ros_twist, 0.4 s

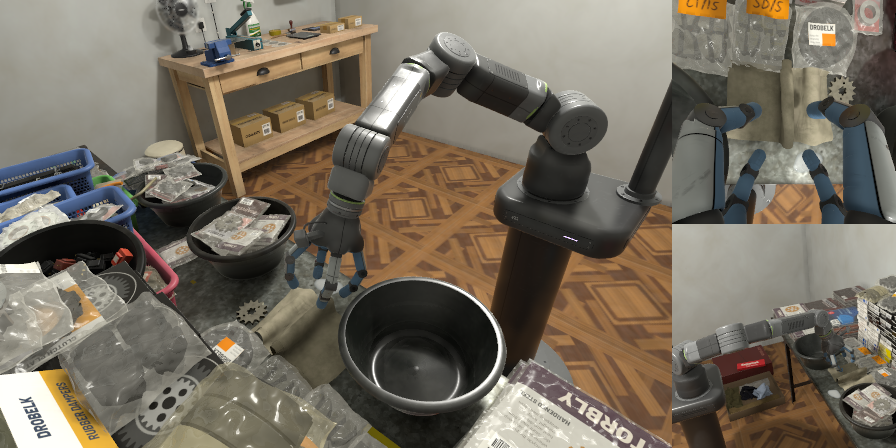R 677 -149 103, 39 -9 -92, -59 -79 -18, 75, tips 0 -45 147, 45 0 146, 0 45 146, -45 0 146. Camera 987 262 593, -54 -62 -57, -71 70 -7

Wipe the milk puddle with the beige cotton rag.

twist: {linear: {x: 0.065, y: -0.019, z: -0.139}, angular: {x: 0.00, y: -0.01, z: 0.00}}
gripper: {position: 0.060}
thumb: {thumb_x: 0.000, thumb_y: 0.014, thumb_z: 0.000}
index: {index_x: -0.013, index_y: 0.000, index_z: 0.000}
middle: {middle_x: 0.000, middle_y: -0.013, middle_z: 0.000}
ring: {ring_x: 0.013, ring_y: 0.000, ring_z: 0.000}
